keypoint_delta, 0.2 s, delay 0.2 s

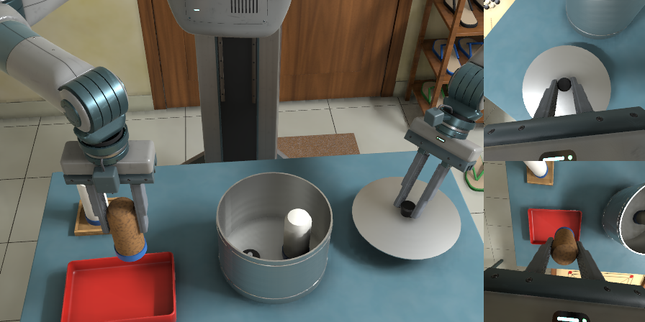R -202 753 610, 0 100 0, 100 0 0, 49. L 313 892 758, -36 87 -35, -70 0 72, 29. Base. Camera 965, -1 71 71, 100 2 0

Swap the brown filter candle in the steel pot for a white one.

R467576488510500504490500496 L500499500520501479480501520 B500500500
